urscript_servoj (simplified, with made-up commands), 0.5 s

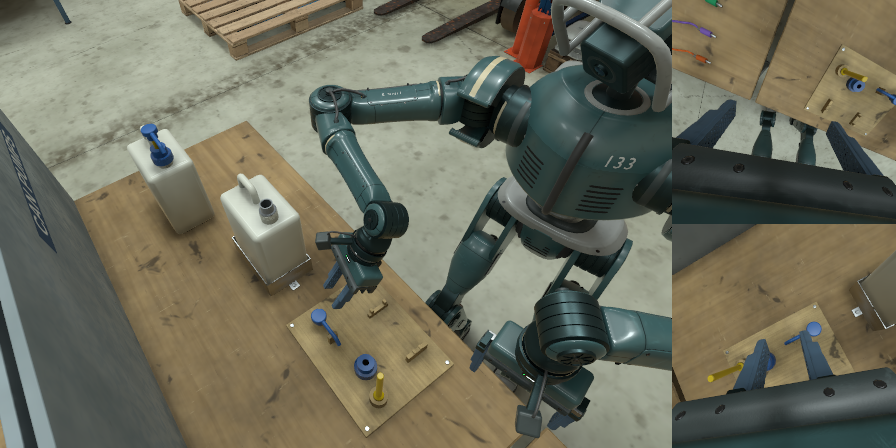R joints 91 48 -93 112 -121 88 -87, 512 -233 964, 45 -22 -87, -46 -89 0, 38. L joints 107 26 -91 82 -76 98 -124, 506 115 1080, 0 0 -100, 0 -100 0, 110. Torso joints 382. Base. Camera 798 79 1718, -43 -44 -78, -67 74 -5
right: servoj([1.5842, 0.8423, -1.6295, 1.9634, -2.1049, 1.5374, -1.5223])
right: rq_move(166)
left: servoj([1.8664, 0.4624, -1.5929, 1.4238, -1.3254, 1.7169, -2.1644])
left: rq_move(0)
set_torso([0.382])
set_base([0.000, 0.000, 0.0000])

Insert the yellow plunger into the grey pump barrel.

right: servoj([1.5098, 0.4581, -1.5910, 1.5753, -1.9524, 1.5272, -1.5335])
